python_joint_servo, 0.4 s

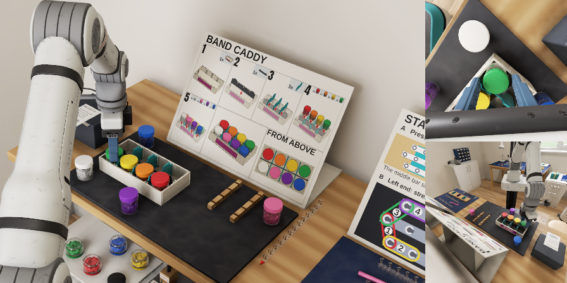R joints -10 46 86 0 48 79, 663 108 70, 0 0 -100, 94 35 0, 50. Torso joints 514. Camera -441 -355 954, 80 16 -58, 23 -97 5
arm.servo_j([-0.176, 0.803, 1.509, 0.004, 0.833, 1.383])
arm.gripper.move(0.050)
torso.move(0.514)

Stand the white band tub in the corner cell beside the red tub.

arm.servo_j([-0.177, 0.787, 1.511, 0.004, 0.845, 1.384])
arm.gripper.move(0.045)
